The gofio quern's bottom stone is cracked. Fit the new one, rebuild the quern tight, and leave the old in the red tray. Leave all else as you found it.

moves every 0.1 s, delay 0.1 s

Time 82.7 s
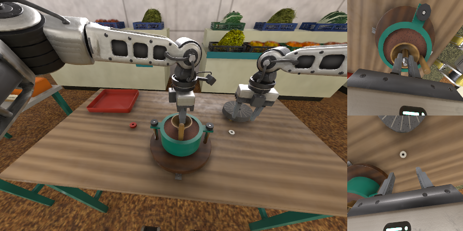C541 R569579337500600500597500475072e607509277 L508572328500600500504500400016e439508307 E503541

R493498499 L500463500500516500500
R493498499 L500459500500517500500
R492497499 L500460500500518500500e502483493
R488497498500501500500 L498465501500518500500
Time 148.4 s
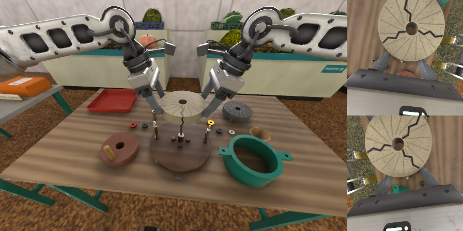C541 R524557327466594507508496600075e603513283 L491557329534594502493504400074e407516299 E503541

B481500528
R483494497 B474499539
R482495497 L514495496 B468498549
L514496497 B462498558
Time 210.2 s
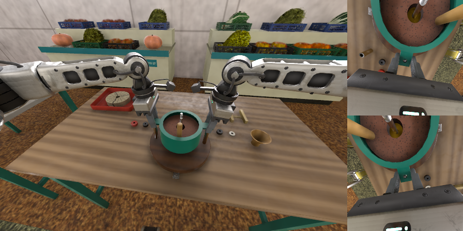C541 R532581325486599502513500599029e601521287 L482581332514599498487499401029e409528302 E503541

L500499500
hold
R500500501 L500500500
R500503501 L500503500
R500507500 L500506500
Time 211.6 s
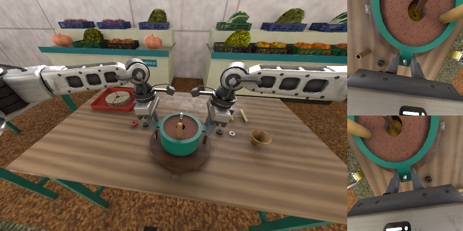C541 R532585326486599502513500599030e601523287 L482585332514599498487499401031e409529302 E503541

hold
hold
R500496500 L500496500
R500488500 L500489500
R501479501500499500500 L499479501500498500500
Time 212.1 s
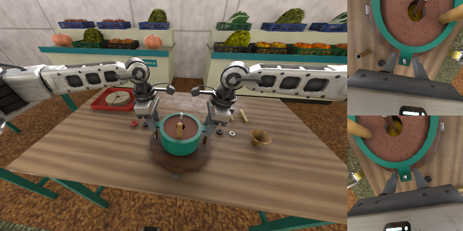C541 R532584326486599502513500599042e601523287 L482584332514599498487499401042e409529302 E503541

R503472502500496499500 L498471502500495500500
R505473503500493499497 L497472504500492500500
R506482504500490499500 L496481506500488501500
R507491506500489499500 L495490507500487502500
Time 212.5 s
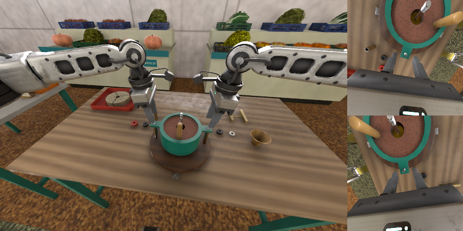C541 R533574326487599501508500600039e601519286 L481574333514599499493500400042e409524302 E503541

R508497506500489499500 L496496507500489501500
R508501505500488498500e499497500 L496499506500490501500
R508504505500488498500 L496500506500489501500
R508506506500487499500 L496501506500488501497
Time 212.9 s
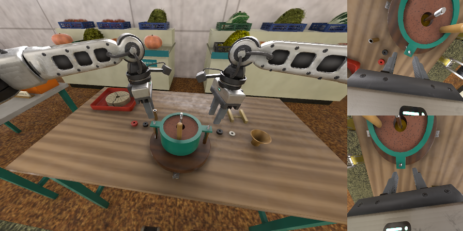C541 R537572329489599499488500599039e601518286 L479571336512599501513500401042e409523302 E503541

R509509507500486499500 L495503506500487501500
R511511508501485498500 L495504507500486501500
R511514508501483498500 L495505507500485501500
R512516509501482498500 L494506508499485501500
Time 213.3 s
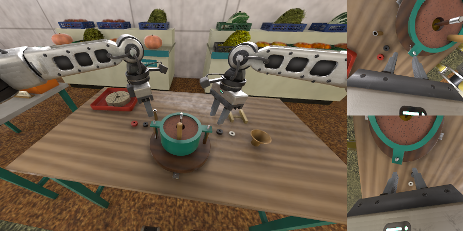C541 R541576332492600497466500594039e601520287 L477572339510599503533500406039e409522302 E503541

R512518509501482498500 L494507508499484501500e502498501
R512518509501482498500 L494508508499483502500
R512518509501482498500 L494509508500483502500
R512518509502482498500 L493510509499482501500
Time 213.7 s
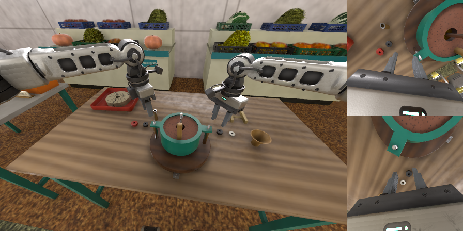C541 R546584336495600496442500582039e601524287 L475575343507600504555500417039e410522302 E503541

R511518509502481498500 L493509509499482501500
R512518510502481499500 L493509509499483501500
R512518510501482499500 L494509509499483501500
R512518509502483499500 L494509508499482501500
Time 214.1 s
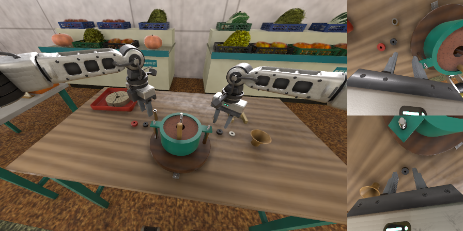C541 R552592340498600498422500562039e601528288 L471580347504600504576499435039e410524302 E503541

R511518508502483499500 L494509508499482501500
R509517507501487499500 L493509508499482501500
R504516504501493499500 L494509508499483501500
R501513501 L494509508499483501500
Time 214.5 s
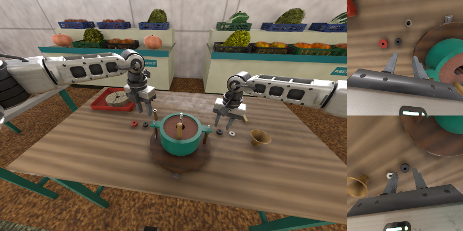C541 R556599343500600500410500544039e600531288 L469584350502600503591500458039e411525303 E503541

R500507500 L494510507499484500500
R500502500500500500500 L495510507499486500500
R500500500 L495510507499487500500
L496511505499488501500
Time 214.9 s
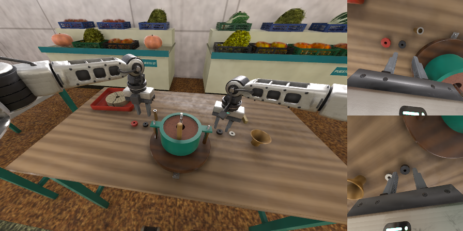C541 R556602343500600500410500543039e600533288 L466588354501600502598500479039e413527304 E503541

L496512504499489501500
L497516505499490500500
L496523506499490500500
L497525504500492500500
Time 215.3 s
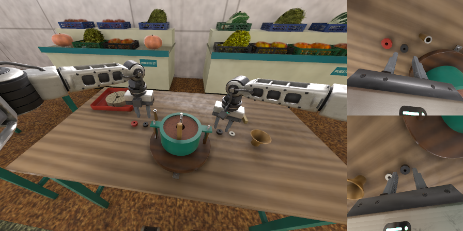C541 R556602343500600500410500543039e600533288 L465594356500600500600500496039e414530305 E503541

L499520502500496500500
L500513500
L500506500
L500502500
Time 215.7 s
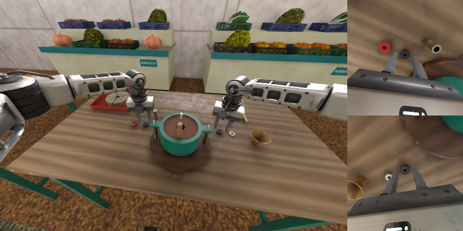C541 R556602343500600500410500543039e600533288 L464602357500600499600500502039e415534305 E503541

hold
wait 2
R500507500 L500507500
R500514500 L500514499
R500516500 L500516499
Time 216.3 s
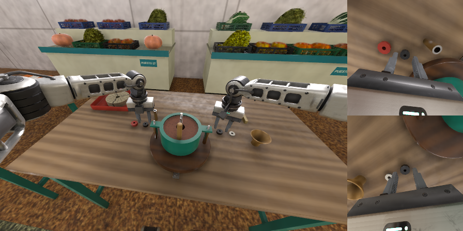C541 R556603343500600500410500543039e600534288 L464603357500600500600500502039e415535305 E503541

R500513500 L499513500
R500508500 L499508501
R500504500 L500503501
R500501500
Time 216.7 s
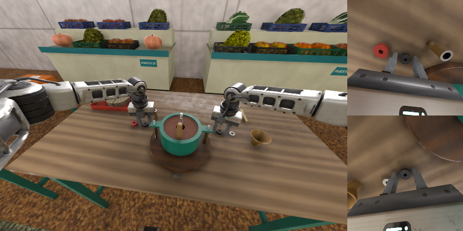C541 R556609343500600500410500543039e600536289 L464609356500600500600500502039e416538305 E503541

hold
R500500500500500500461 L500500500500500500461
hold
hold
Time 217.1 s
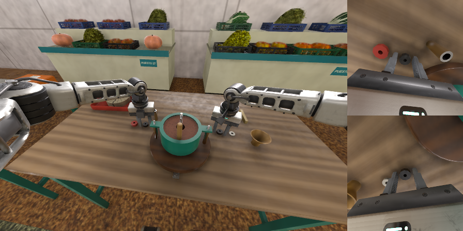C541 R556609343500600500410500543031e600536289 L464609357500600500600500502034e416538305 E503541

hold
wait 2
R500492500500494500500 L500493499500494500500
R500483500500488500500 L500487499500488500500
R499476499500484500500 L501483498500484500500e498488500
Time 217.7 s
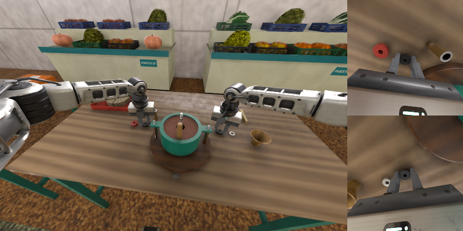C541 R556608343500600500408500540027e600536288 L464608356500600500600500505028e416537305 E503541

R497475498500482500500e501485499 L503482496500483500500e498491500
R496475497500481500500 L505482494500483500500e496489499
R494475495499481500500 L506484492500482500500
R493476494500482500500 L507484491500482500500
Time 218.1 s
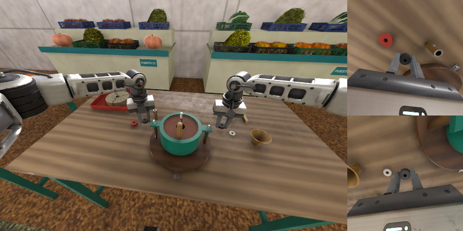C541 R555598343500600501402500518027e601530288 L465601355500600500596500526028e414532305 E503541

R491478493500482500500 L507485490500483500500
R489479492500481500500 L507485490500483500500
R487480491499481500500 L507485490499482500500
R486480489500481500500 L507484490499482500500
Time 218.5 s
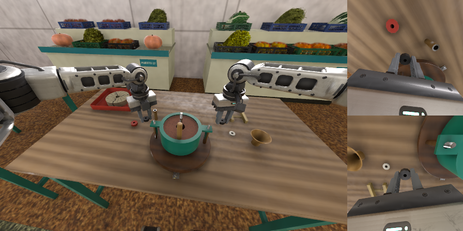C541 R551587340500600500401500486027e601526287 L468593351500600500584500554028e413529304 E503541

R485482488500481500500 L507485490500482500500
R484482487500482500500 L508485490500482500500
R483482487500482500500 L508485489500483500500
R484482487500481500500 L508484489500483500500
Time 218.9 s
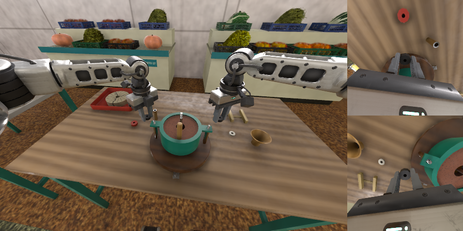C541 R544579335500600500409500459027e600522288 L471587346500600500567500575028e413525304 E503541

R484482487500481500500 L507484490500482500500
R484484487499482500500 L507485490499482500500
R484486488499483500500 L507485490499483500500
R487493490500485500500 L508485490500483500500
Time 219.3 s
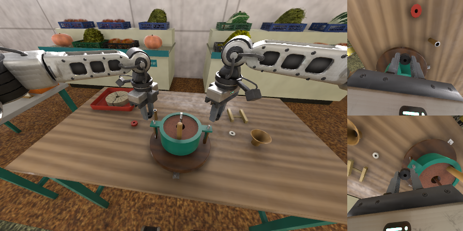C541 R537571329500600500424500435027e598519289 L475580342500600500545500589028e413522304 E503541

R490502492500489500500 L508484490500482500500
R495509496500494500500 L507485490500482500500
R498512498 L507486491500483500500
R499509500500499500500 L507487491499484500500
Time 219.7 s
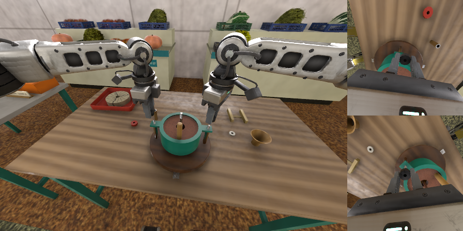C541 R533571325500600500436500423027e596519290 L478573337500600500519500598028e414518303 E503541

R500504500 L506491491499485500500
L505498493500488500500
L504504494500491500500
L503509497500494500500
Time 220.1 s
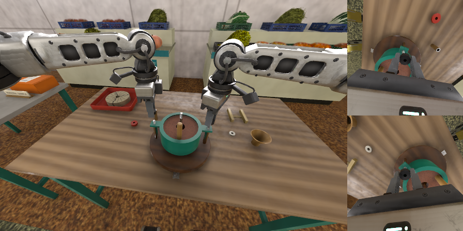C541 R533573325500600500437500422027e596520290 L480569334500600500498500600028e415515303 E503541

L501511499
L500508500
hold
L500501500
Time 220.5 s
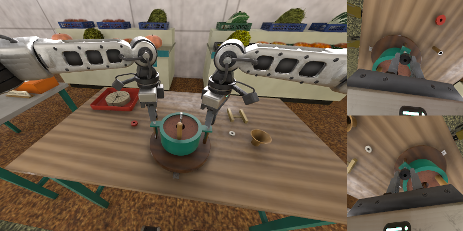C541 R533573325500600500437500422027e596520290 L481573333500600500492500600028e415517303 E503541

hold
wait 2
R500504500 L500504500
R500509500e500499500 L500508500
R500511500e501502500 L499511499
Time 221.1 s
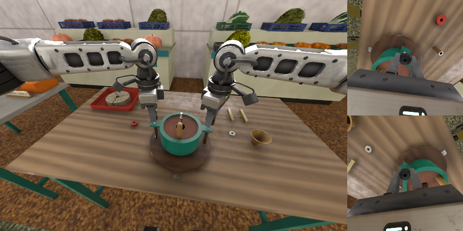C541 R533575325500600500437500422027e596520290 L481575333500600500492500600028e415517304 E503541

R500510500e500505501 L500511499
R500510500e501504500 L500510500
R500508500 L500508501
R500505500 L500505500
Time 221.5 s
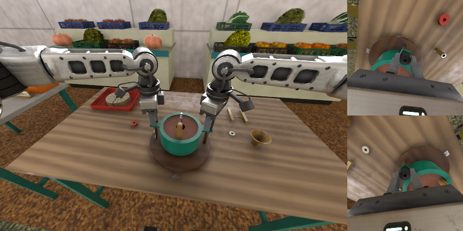C541 R533579325500600500437500422027e596522290 L481579332500600500492500600028e415519304 E503541

hold
hold
R500502500500523500500 L500502500500522500500
R500502500500546500500 L500502500500545500500
R500502500500555500500 L500502500500554500500e499502500
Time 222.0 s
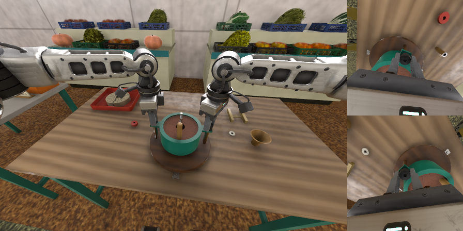C541 R533580325500600500427500431027e596522291 L481580333500600500505500600028e415520304 E503541

R500502500500555500500 L500502500500555500500
R500502500500555500500 L500502500500556500500
R500502500500556500500e498494500 L500502500500556500500
R499501500500556500500 L500502500500556500500
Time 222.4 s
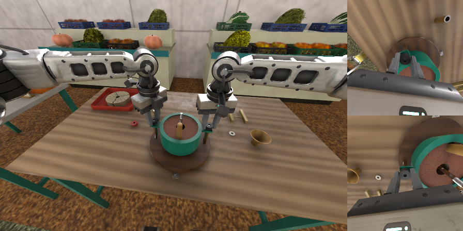C541 R533580325500600500400500506027e596521291 L481580333500600500576500565028e415522304 E503541

R499501500500555500500 L500502499500555500500
R499501500500555500500 L500502499500555500500
R499501500500556500500 L499502499500556499500e500500500
R499501500500556500500 L499501499500556499500
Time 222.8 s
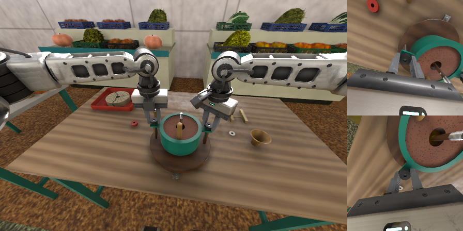C541 R533580325500600500436500577027e596519290 L481580333500600500599500489028e415523305 E503541

R499501500500555500500 L499501499500556499500
R499501500500555500500e500495499 L499501499500555499500
R499501501500555500500 L499501499500555499500
R499501501500555500500 L499501500500556500500
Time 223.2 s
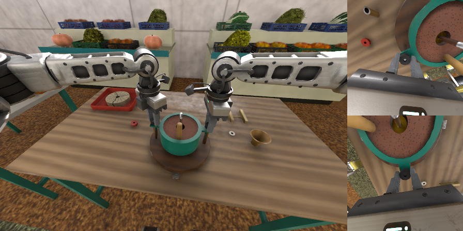C541 R533580325500600500514500599027e595517290 L481580333500600500560500420028e415524305 E503541

R499501501500555500500e499494499 L498501500500556500500
R499501501500555500500 L498501500500555500500
R499501501500555500500 L498501500500555500500
R499500501500555500500 L498501500500555500500
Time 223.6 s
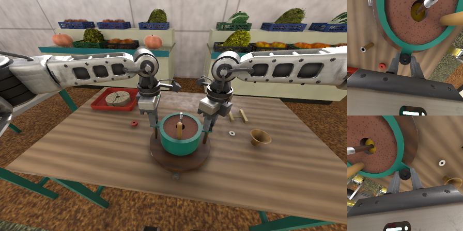C541 R533580325500600500576500565027e595515290 L481580333500600500492500400028e415525305 E503541

R499500501500555500500e498492499 L498501500500555500500
R499500501500555500500 L498501501500555500500
R499500501500555500500 L498501501500555500500e500499500
R499500501500555500500 L499500501500555500500
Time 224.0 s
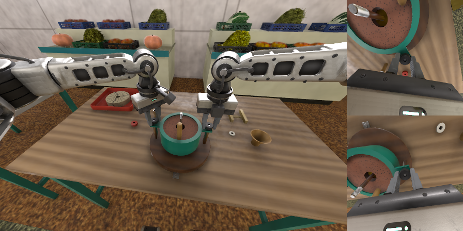C541 R533580325500600500598500479027e594512290 L481580332500600500415500447028e414527305 E503541

R500500501500555500500 L499500501500555500500
R500500501500555500500 L499500501500555500500
R500500501500555500500 L499500501500554500500
R500500501500555500500e497490498 L499500501500554500500
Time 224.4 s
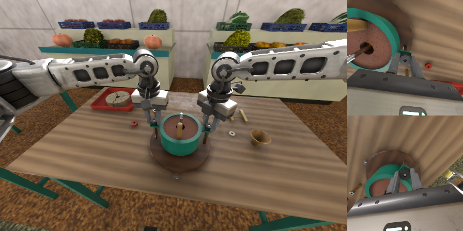C541 R533580325500600500551500414027e593510289 L481580332500600500403500526028e414527305 E503541

R500500501500552500500 L499500501500552500500
R500500501500536500500 L500500501500537500500
R500500501500519500513 L500500501500519500512
R500500501500508500500 L500500501500508500500
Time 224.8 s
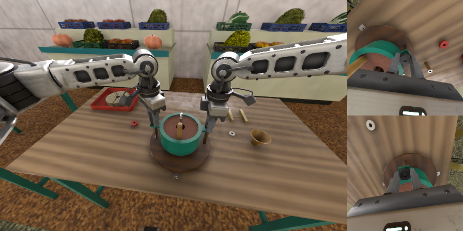C541 R533580325500600500483500402027e592507289 L481580333500600500443500582028e414528305 E503541

hold
hold
R500500499500496500500 L500500499500496500500
R500500499500477500500 L500500500500477500500
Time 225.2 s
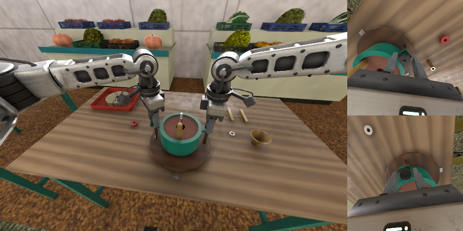C541 R533580326500600500475500403040e592507289 L481580333500600500449500586040e415528305 E503541

R500500500500456500500 L500500500500456500500e501495500
R500500500500447500500 L500500500500446500500
R500500500500445500500 L500500500500445500500
R500500500500445500500e502504501 L500500500500445500500
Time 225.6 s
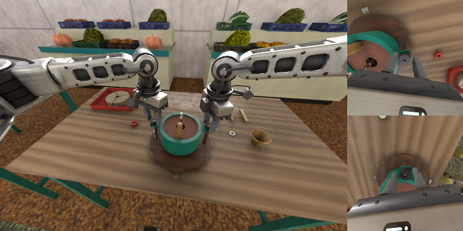C541 R533579325500600500529500404040e593509289 L481580333500600500412500547040e414527305 E503541

R500500500500445500500 L500500500500445500500
R500500500500445500500 L500500500500445500500
R500501500500445500500 L500500500500445500500
R500500500500445500500 L500500500500445500500
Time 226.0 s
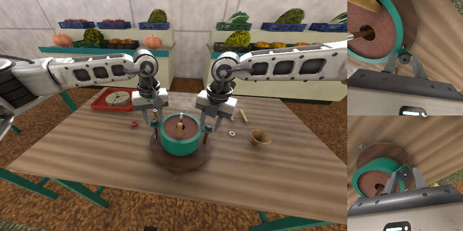C541 R533580325500600500585500447040e594512289 L481580333500600500403500478040e415527305 E503541

R500500500500445500500 L500500500500445500500
R500500500500445500500e501503500 L500500500500445500500
R500500500500445500500 L500500500500445500500e499495499
R500500500500445500500 L500500500500445500500
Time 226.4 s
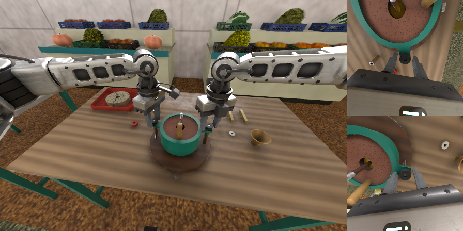C541 R533580325500600500596500526040e595515290 L481580333500600500450500413040e415526305 E503541

R500500500500445501500 L500500500500445500500
R500500500500445501500 L501500500500445500500
R500500500500445500500 L500500500500445500500
R500500500500445500500e501502500 L500500500500445500500
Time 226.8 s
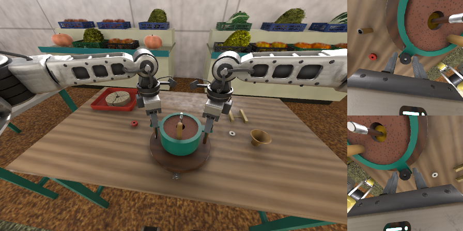C541 R533580325500600500537500593040e595517290 L481580333500600500540500408040e415525305 E503541

R500500500500445500500 L500500500500445500500
R500500500500445500500 L500500500500445500500
R500500500500445500500 L500500500500445500500e500493499
R500500500500445500500 L500500500500445500500
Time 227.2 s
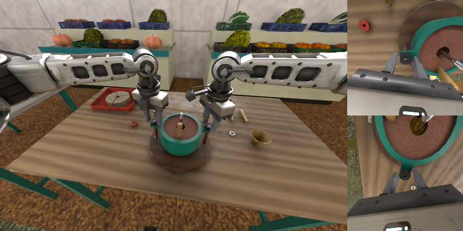C541 R533580325500600500457500590040e596519290 L481580333500600500594500467040e415524305 E503541

R500500500500445500500e499502501 L500500499500445500500
R500500500500445500500 L500500499500445500500
R500500500500445500500 L500500500499444500500
R500501500500444500500 L500500500499444500500
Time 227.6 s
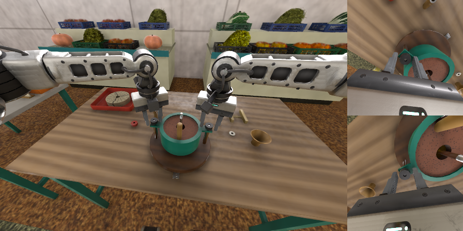C541 R533580325500600500404500529040e596520290 L481580332500600500588500547040e415521304 E503541

R500500500500444500500e501503500 L500500501500445500500
R500500500500445500500 L500500500500445501500
R500500500500448500500 L500500500500448500500
R500500500500464500500 L500500500500464500500
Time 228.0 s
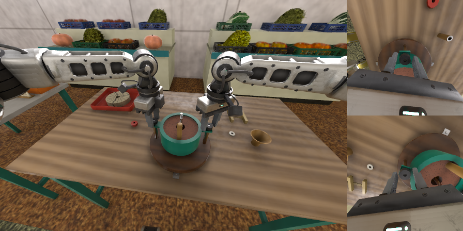C541 R533580325500600500414500449040e596522291 L481580333500600500525500597040e415520304 E503541

R500500500500481500500 L500500500500481500500
R500500500500492500500 L500500500500492500500
hold
hold
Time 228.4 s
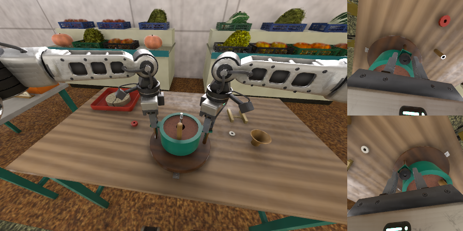C541 R533580325500600500438500422040e596523291 L481580333500600500489500599040e415520304 E503541

R500500500500501500460 L500500500500501500460
hold
R500500500500500500500 L500500500500500500500
hold
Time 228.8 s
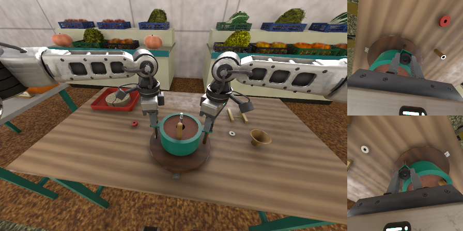C541 R533580325500600500438500422027e596523291 L481580333500600500489500599027e415520304 E503541

hold
hold
R500500500500523500500e500494499 L500500500500523500500
R500500500500546500500 L500500500500546500500
R500500500500554500500 L500500500500554500500
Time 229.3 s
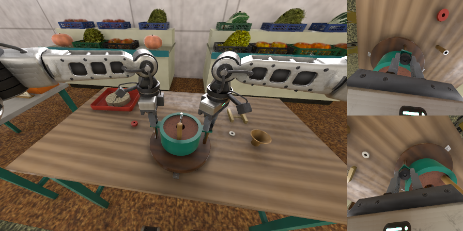C541 R533580325500600500421500438027e596522291 L481580333500600500512500599027e415520304 E503541

R500500500500555500500 L500500500500555500500e499502500
R500500500500555500500 L500500500500555500500
R500500500500555500500 L500500500500555500500
R499500500500555500500 L500500500500555500500
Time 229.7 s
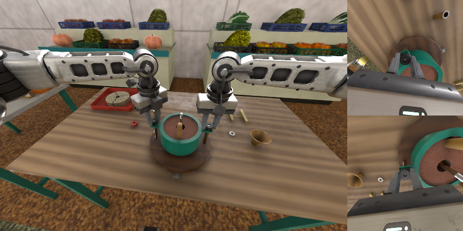C541 R533580325500600500401500515027e596521290 L481580333500600500581500559027e415522304 E503541

R499500500500555500500e500494499 L500500499500555500500
R499500500500555500500 L500500499500555500500
R499500500500555500500 L499500499500555500500
R499500500500555500500 L499500499500555500500e498499499
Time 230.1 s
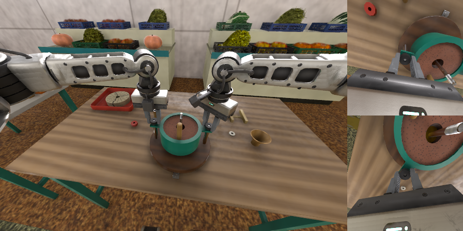C541 R533580325500600500444500583027e596519290 L481580333500600500598500481027e415523305 E503541

R499500500500555500500 L499500499500556499500
R499500500500555500500e498494500 L499500499500556499500
R499500501500555500500 L499500500500555499500
R499500501500555500500 L499500500500555499500
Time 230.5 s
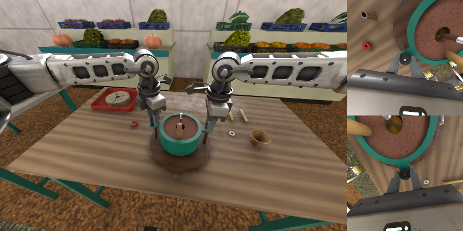C541 R533580325500600500523500597027e595518290 L481580333500600500552500415027e415524305 E503541

R499500501500555500500 L498500500500555499500
R499500501500555500500e498492499 L498500500500555499500
R499500501500555500500 L498500500500555500500
R499500501500555500500 L498500500500555500500
